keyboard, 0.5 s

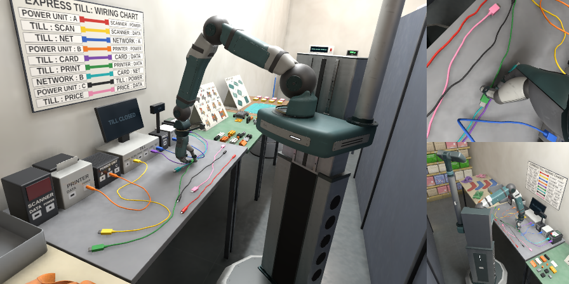R -86 520 1108, 32 80 51, -40 60 -69, 0, tips 47 41 119, 20 47 120, 5 37 70. Base. Camera 1343, 2 36 93, 100 -5 0

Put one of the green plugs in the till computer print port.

> a35 r1 s34 k1 e7 l2
